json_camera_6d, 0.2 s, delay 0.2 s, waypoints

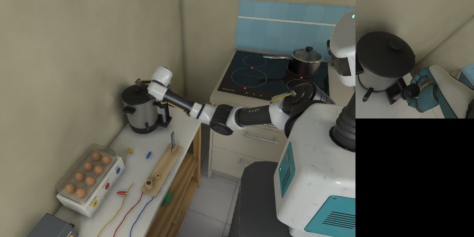R -82 -98 1166, 6 73 68, -13 -67 73, 29, tips 15 25 124, 24 69 125, 5 69 125, -10 43 56, -22 42 51. Base. Camera 945, -6 -72 -69
{"arm": {"position": [-0.082, -0.098, 1.166], "rotation": [-0.989, 0.132, -0.060, -0.134, -0.670, 0.730], "gripper": 0.029, "thumb": [0.015, 0.025, 0.124], "index": [0.024, 0.069, 0.125], "middle": [0.005, 0.069, 0.125], "ring": [-0.010, 0.043, 0.056], "little": [-0.022, 0.042, 0.051]}, "base": [0.000, 0.000, 0.000]}

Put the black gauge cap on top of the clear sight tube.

{"arm": {"position": [-0.083, -0.099, 1.165], "rotation": [-0.841, -0.331, 0.428, 0.538, -0.597, 0.595], "gripper": 0.027, "thumb": [0.016, 0.025, 0.124], "index": [0.024, 0.069, 0.125], "middle": [0.005, 0.070, 0.125], "ring": [-0.011, 0.043, 0.056], "little": [-0.022, 0.042, 0.051]}, "base": [0.000, 0.000, 0.000]}
